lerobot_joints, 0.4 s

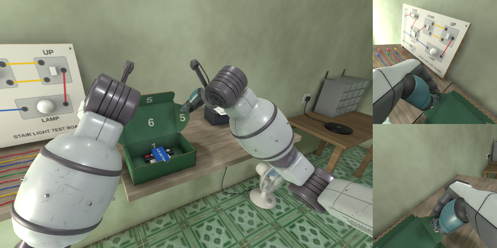R joints 93 21 -33 113 10 -104 105, 871 -92 988, 60 44 -67, 57 -82 -3, 0, tips 20 48 153, 29 66 154, 6 70 155. L joints 90 26 -27 115 13 -103 102, 870 165 992, 61 -42 -67, -55 -84 2, 0, tips 21 -48 153, 29 -67 155, 5 -70 155. Torso joints 242. Base. Camera 298 191 1250, 79 -40 -46, -44 -90 2
{"right_j1.pos": 92.6, "right_j2.pos": 21.4, "right_j3.pos": -33.3, "right_j4.pos": 113.0, "right_j5.pos": 10.5, "right_j6.pos": -104.0, "right_j7.pos": 105.2, "right_grip.pos": 0, "right_thumb_x.pos": 20.3, "right_thumb_y.pos": 47.7, "right_thumb_z.pos": 152.8, "right_index_x.pos": 29.2, "right_index_y.pos": 66.3, "right_index_z.pos": 154.4, "right_middle_x.pos": 6.2, "right_middle_y.pos": 69.8, "right_middle_z.pos": 154.9, "left_j1.pos": 89.7, "left_j2.pos": 25.9, "left_j3.pos": -27.1, "left_j4.pos": 114.6, "left_j5.pos": 12.6, "left_j6.pos": -102.6, "left_j7.pos": 101.7, "left_grip.pos": 0, "left_thumb_x.pos": 20.8, "left_thumb_y.pos": -47.9, "left_thumb_z.pos": 152.9, "left_index_x.pos": 29.3, "left_index_y.pos": -66.6, "left_index_z.pos": 154.5, "left_middle_x.pos": 5.2, "left_middle_y.pos": -69.7, "left_middle_z.pos": 154.7, "t1.pos": 242.5, "forward.pos": 0.0, "left.pos": 0.0, "turn_left.pos": 0.0}

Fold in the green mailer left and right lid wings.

{"right_j1.pos": 90.7, "right_j2.pos": 17.5, "right_j3.pos": -34.4, "right_j4.pos": 116.0, "right_j5.pos": 1.9, "right_j6.pos": -110.1, "right_j7.pos": 115.9, "right_grip.pos": 0, "right_thumb_x.pos": 22.5, "right_thumb_y.pos": 58.4, "right_thumb_z.pos": 149.5, "right_index_x.pos": 29.0, "right_index_y.pos": 58.9, "right_index_z.pos": 151.7, "right_middle_x.pos": 6.2, "right_middle_y.pos": 62.7, "right_middle_z.pos": 151.9, "left_j1.pos": 88.1, "left_j2.pos": 22.5, "left_j3.pos": -28.2, "left_j4.pos": 118.2, "left_j5.pos": 5.1, "left_j6.pos": -108.3, "left_j7.pos": 112.6, "left_grip.pos": 0, "left_thumb_x.pos": 22.5, "left_thumb_y.pos": -57.0, "left_thumb_z.pos": 149.1, "left_index_x.pos": 29.9, "left_index_y.pos": -60.2, "left_index_z.pos": 151.5, "left_middle_x.pos": 5.6, "left_middle_y.pos": -64.7, "left_middle_z.pos": 152.0, "t1.pos": 241.6, "forward.pos": 0.1, "left.pos": 0.0, "turn_left.pos": 0.0}
